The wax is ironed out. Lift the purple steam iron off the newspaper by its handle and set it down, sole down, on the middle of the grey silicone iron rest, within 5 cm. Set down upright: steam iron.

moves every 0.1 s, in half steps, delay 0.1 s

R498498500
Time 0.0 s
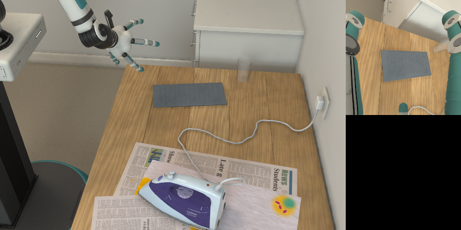C542 R465696567541560569574522437158t500410647i585472647m553573647r447573647l415472647e389571534

Ri502499499l498499499
Ri510497495l490497495
Ri519494489l481494489
Ri518494489l482494489
Ri516495489l484495489
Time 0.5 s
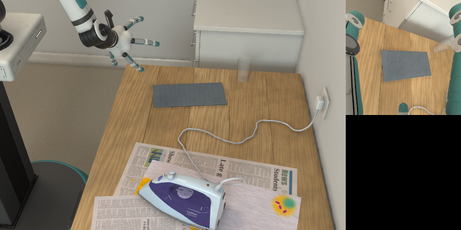C542 R465696567540560569574522437158t500410647i600467639m553573647r447573647l400467639e389571534

Ri513496490l487496490
hold
hold
R499498496500502500500
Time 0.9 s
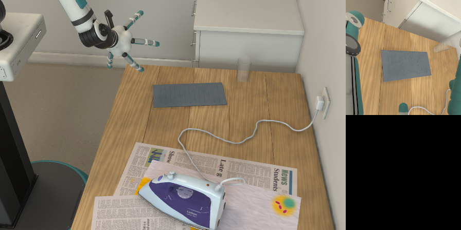C542 R465696567540560569574522437158t500410647i613463629m553573647r447573647l387463629e389571534

R506500483500510500500t500504500m498497500r502497500
R515504466500520502500t500507500m496494500r504494500
R526510442497536504500t500510500m494492500r506492500
R537514420495548505500t500511500m494491500r506491500
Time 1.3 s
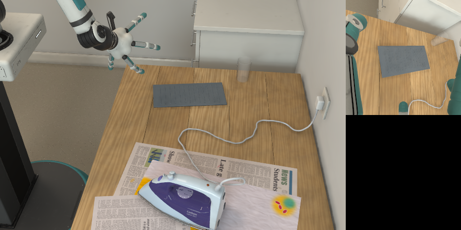C542 R469697560549561562564523426150t500417647i613463629m549567647r451567647l387463629e388571532

R542516407491552506500t500509500m494491500r506491500
R543516401487548505500t500507500m494491500r506491500
R546516399480542506500t500505500m493491500r507491500
R550514400474536509500t500505500m493491500r507491500
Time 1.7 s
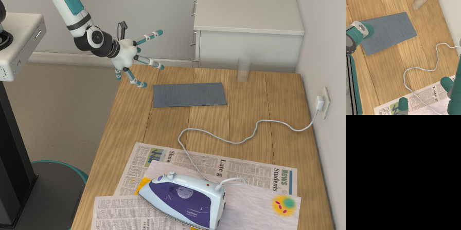C542 R479701539563568536534517408126t500427647i613463629m541556647r459556647l387463629e389571530

R553514401465528511500t500506500m493491500r507491500
R555514403456522513500t500507500m493491500r507491500
R554516407447516518500t500508500m493491500r507491500
R552516409438510522500t500508500m493491500r507491500
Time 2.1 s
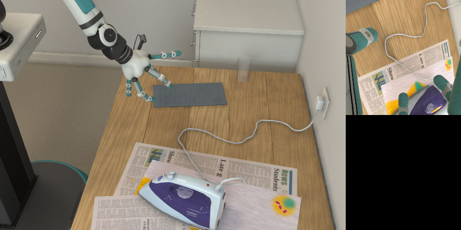C542 R490706518559580504518491402103t500435647i613463629m533546647r467546647l387463629e394574530

R549514410434510523500t500509500m493490500r507490500
R549514410436516523500t500509500m493490500r507490500
R550514408440524522500t500508500m493490500r507490500
R548518406445532519500t500509500m497495500r503495500
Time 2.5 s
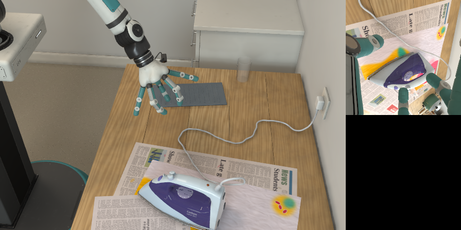C542 R500710497542582461513452413078t500446647i613463629m525535647r475535647l387463629e407582532

R551520404456542513500t500510500m497496500r503496500
R549520404468552508500t500511500
R544520409479556502500
R540518414487556495500t500506498i498501502m496494498r504494498l502501502
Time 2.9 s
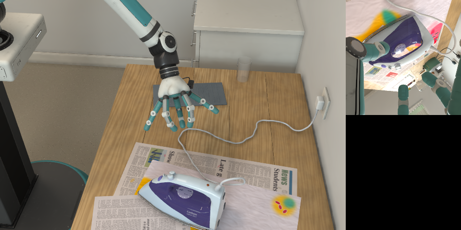C542 R510715474513571431485433428063t500458647i613463629m523531647r477531647l387463629e423602530

R537514420493554492500t500502500i499500500m500499500r500499500l501500500
R530512425498552489500t500502499m499499499r501499499
R521510439500542490500t500507499i498500502m498497499r502497499l502500502
R511508457500530492500t500502500i501500499m501502500r499502500l498500499
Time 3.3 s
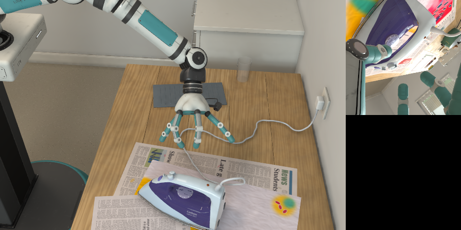C542 R515718461494570429459433438057t500461646i612464630m521529646r479529646l388464630e432622524

R505502478501516496500
R500498492500506498500m502503501r498503501l499500499
Ri503499497
Ri504499496
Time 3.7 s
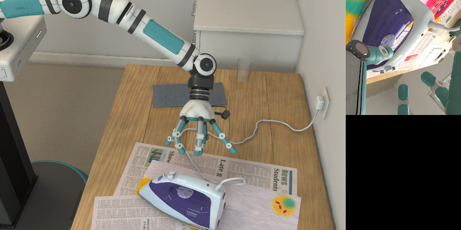C542 R516718458490570430453434441060t500462646i609465633m522531647r478531647l388464630e433627522

Ri504499496
Ri504499496l497499497
Rl497499497
R496498499i504498496
R496496499l498499498
hold
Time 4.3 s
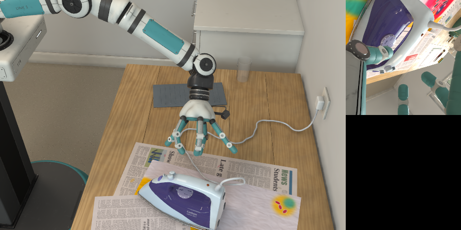C542 R516718458491570430453434441060t500462646i612464630m522531647r478531647l388464630e433627522

hold
R496500497l500500499
R497512487
R498526473
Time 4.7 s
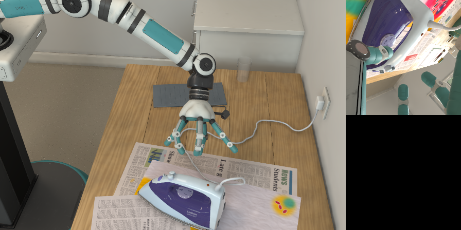C542 R516719457491570430453434441060t500462646i612463630m522531647r478531647l389464631e433628522

R496540458i501500499l497499497
R492546449l496499496
R486546448l496499496
R484540452498500498500l496499496
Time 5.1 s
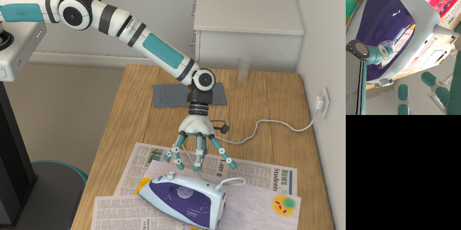C542 R515728447490570430453434441060t500462646i611464631m522531647r478531647l390464632e434636517

R482532457
R485522464
R489514475
R491508484
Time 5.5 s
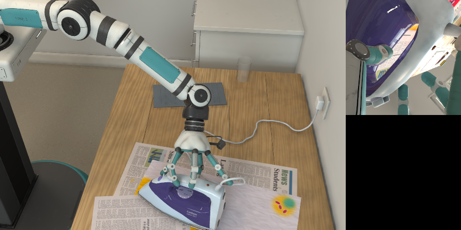C542 R512734439491570429453434441060t500462646i611464631m522531647r478531647l389464631e433640513

hold
R496500499
Rl497499497
Rl496499496
Rt500501500m499498500r501498500l498499498
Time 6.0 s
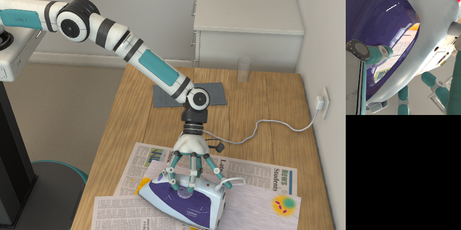C542 R512735439491570429453434441060t500462646i611464631m522531647r478531647l388464630e433641512

Rt500505500m497496500r503496500l499500499
Rt500508500m495493500r505493500
Rt500510500m494491500r506491500
Rt500511500m493490500r507490500
Rt500511500m493490500r507490500
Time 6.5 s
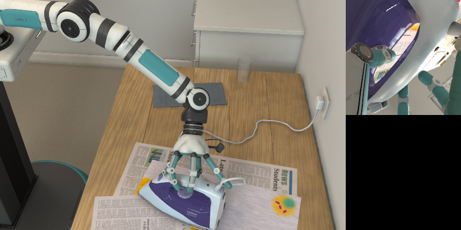C542 R512735439491570429453434441043t500471646i611464631m517524647r483524647l388464630e433641512

Rt500511500m492490500r508490500
Rt500501499m499499499r501499499
Rt500507495i499500500m497496496r503496496l501500501
Rt500514490i497501503m494492492r506491491l504501503
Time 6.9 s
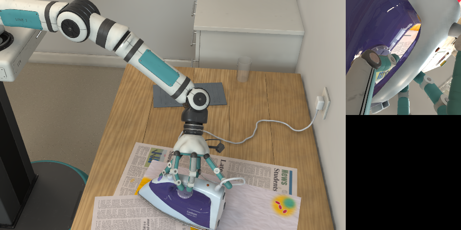C542 R512735439491570429453434441026t500477647i611464631m511516646r488517646l389464631e433641512

Rt500518489i494502505m492490491r507489491l507502506
Rt500516491i494502505m494491494r506490494
Rt500513494i494502505m496493497r504492497l506502505
Ri494502504r503492497
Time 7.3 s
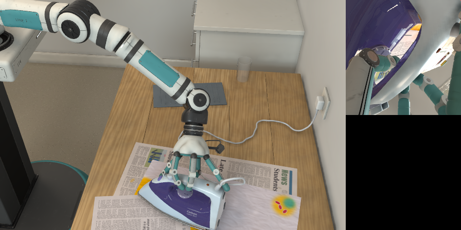C542 R511736439490570430453434441020t500480644i605466636m509514643r491515644l389464631e433641512

Ri495502503m496493496r503491496l507502506
Ri496501503m496492495l506502505
Ri493502504
R498492502l508503507
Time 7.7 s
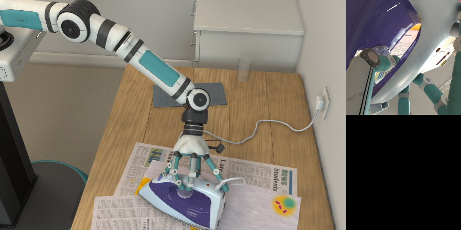C542 R511735439490570430453434441021t500479645i603467638m509513644r490515645l390464632e433641512

R500490502t500515492i495501504m496491495r503490495l510504508
Rt500517490i493502504m495490493r504488493
Rt500519488m494488492r505486492
Rt500520488i493502504m493488492l506502505
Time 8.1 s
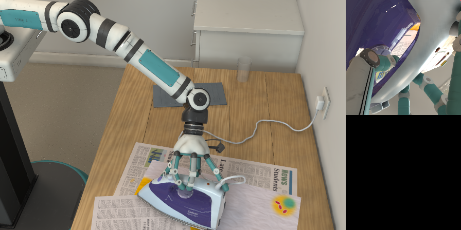C542 R512735439490570429453434441020t500479645i603467637m509513644r491515645l392465634e433641512

Rm493488492
Rr504486492
Rl508503506
R495484503
R492468507500498498500
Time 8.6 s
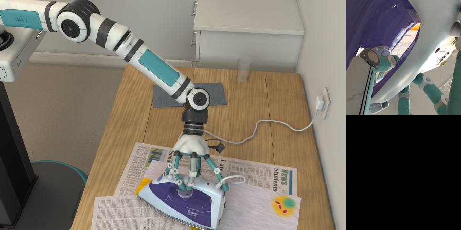C542 R512735439490570429453434441020t500479645i603467637m509513644r491515645l393464634e433640512

R490448527m494487492r503486492l506503505
R486436556500498500500
R482438588502500502500
R475456607l506504505
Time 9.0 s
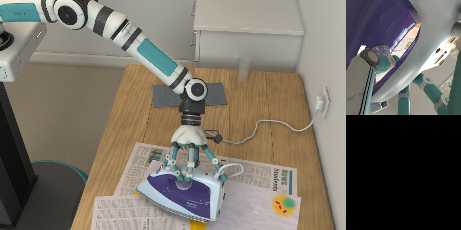C542 R509724449492570429454434441020t500479645i603468637m509513643r490514645l394464635e431625518

R472476615
R468488614502500502500
R468490614502498502500m495487492r502485493
R472494615504496503500
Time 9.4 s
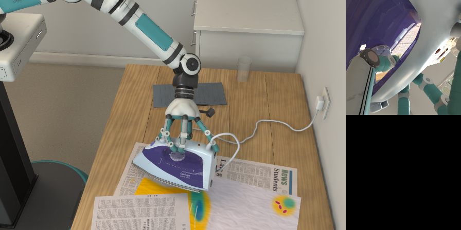C542 R504722470492570429454434440020t500479645i603468637m509513643r490514645l395464635e430613529

R478494616504494503500
R482494617502492502500
R488494616502490502500
R494494615504490503500
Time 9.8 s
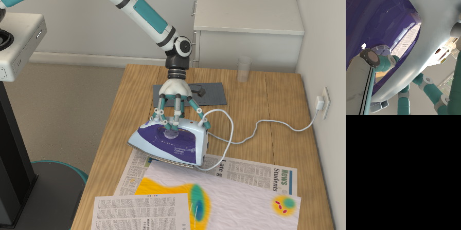C542 R500722495495570429458434438020t500479645i604468637m509512643r490514645l395464635e428608542

R501494615504488501500
R504494615502488500500
R509494614502488502500r501485492
R515494613502486502500
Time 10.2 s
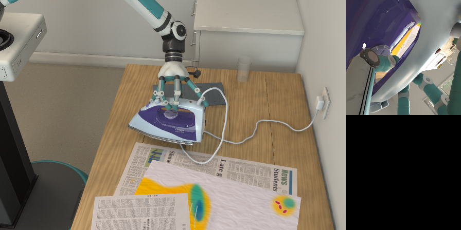C542 R502722523502571429465434433020t500479645i604468637m509512643r490514645l395464635e427608554

R519494612504486501500
R522492611504486501500
R526492610504486501500
R530492609502486502500
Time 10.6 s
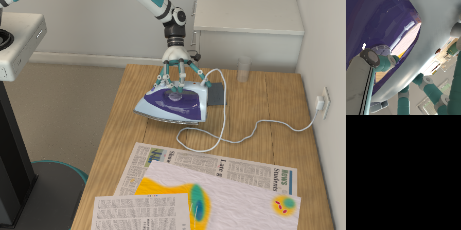C542 R506722544508572431472435430020t500479645i604468637m509512643r490514645l395464635e426612566

R539492606502484502500
R543494605502482500500m496486491r500484492
R546496602502480500500
R545500597504478501500
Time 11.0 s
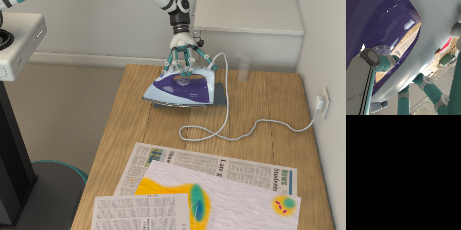C542 R517722569517572433482435426020t500479645i604468637m509512643r490514645l395464635e427623576

R539512586504480499500
R532524572502484498500
R520530549502490500500
R512524523
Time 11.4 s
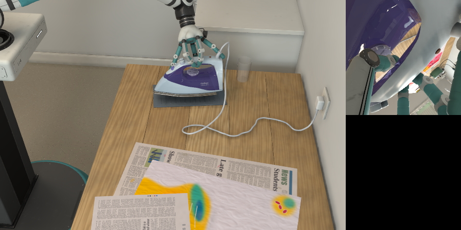C542 R525727584524573436490436424020t500479645i604468637m509512643r490514645l395464636e428638582

R505510503
R500498498i493501504m496487492r499485493
hold
hold
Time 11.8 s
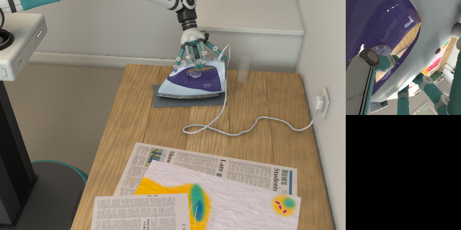C542 R526731586524573436491436424020t500479645i604468637m509512643r490514645l395464636e428642582

hold
hold
R495492497
R493494494
hold
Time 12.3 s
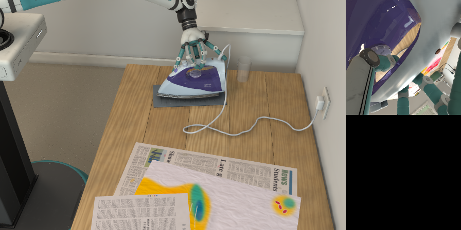C542 R526731585525573436491436424020t500479645i604468637m509512643r490514645l395464636e428641582

hold
hold
hold
R496496499
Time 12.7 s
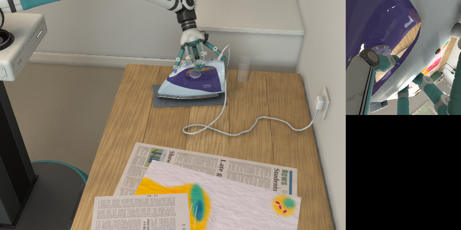C542 R526731585525573436491436424020t500479645i604468637m509512643r490514645l395464636e428641582

R496498499
R496500499
R496498499m497486492r498484493
R496500499
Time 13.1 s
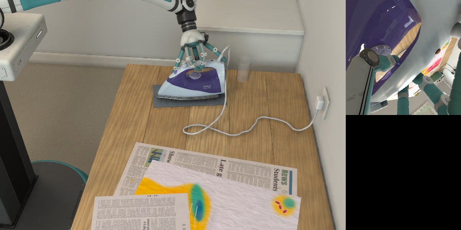C542 R526733585525573436491436424020t500479645i604468637m509512643r489514645l395464636e428643582

R496500499
R496500499
R496500499
R494502499
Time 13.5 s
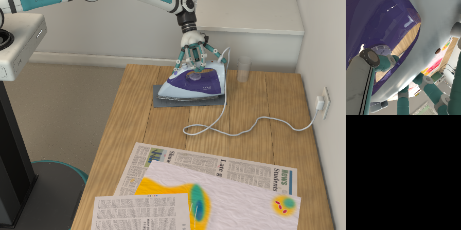C542 R526734585524573436491436424020t500479645i603468637m510512643r490514645l395465636e428645582

R494504499
R496492499t500521487i493501504m497487492r497484493
hold
hold
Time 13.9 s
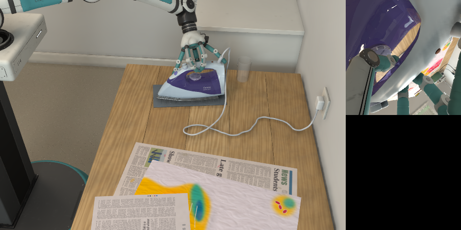C542 R526734585524573436491436424020t500479645i604468636m510512643r489514645l395465636e428645582

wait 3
R495498497t500517491i495501503m496490494r500488495l504502503
Rt500507497i498500501m499496498r499495498l502501501
Rt500499500i500500501m501500500r499500500l501500500
Ri500500501r499500500l501500501
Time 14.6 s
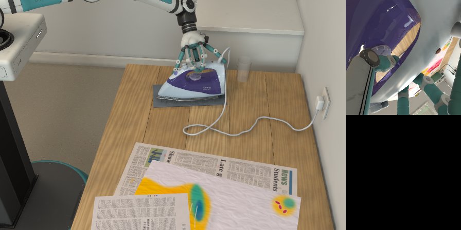C542 R526734585524573436491436424021t500478646i605467636m510513644r490515645l395465635e428645582

Ri499500501m500501500r499500500l497499498
Rt500500499i501500499m500501500r499500500
Rt500499499m501502499r497502499l501501501
Rt500494500i501499499m505507501r493507500l500501500
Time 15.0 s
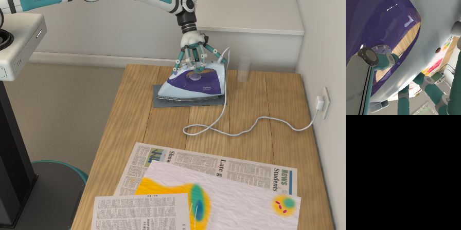C542 R526734585524573436491436423025t500476645i606467635m511514644r489516645l392464634e428644582

Rt500488500i504498497m508511502r490513500l498500498
Rt500485501i505497496m510514503r490514501l495499496
Rt500490501i505497496m508511502l495499496
Rt500496501i503498497r497505501l496499497
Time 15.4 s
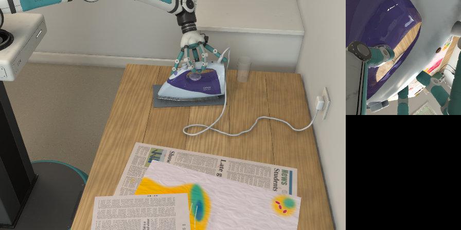C542 R526734585524573436491436423058t500461646i611464631m521528646r478530646l389463630e428644582

R496496499m503504501
R496492507t500501500i501500499
R495484515i502499498l499500499
R490470527502496498500i503499497
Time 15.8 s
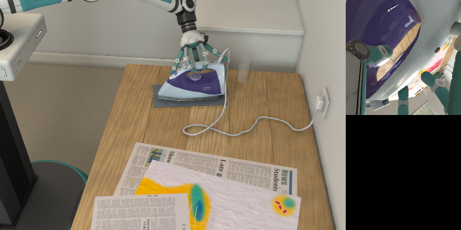C542 R526733587524573436491436423060t500462647i611464631m522530647r478531646l389464631e428645583

R488454536505494495500
R489438534505494495500l498499498
R491430523
R493424513
